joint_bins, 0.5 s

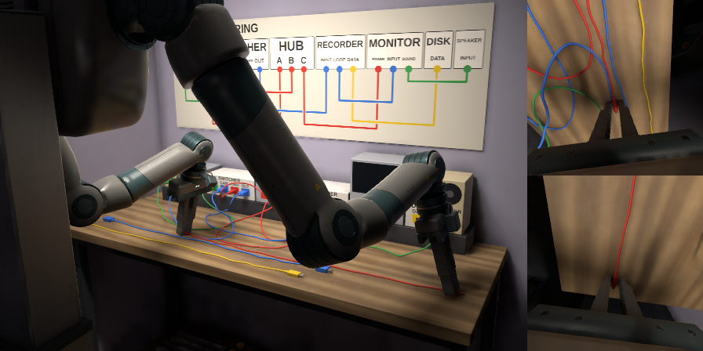R joints 4 29 17 91 11 -100 78, 441 -630 18, -3 -27 -96, 100 -10 0, 20. L joints 13 -7 -24 95 -18 -113 97, 511 106 18, 6 27 -96, -98 20 0, 17. Torso joints 924. Base. Camera -599 -724 515, 86 44 -24, 45 -89 -3

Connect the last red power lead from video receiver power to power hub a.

129 128 127 126 128 129 128 39 130 129 129 131 128 123 125 39 128 128 128 128
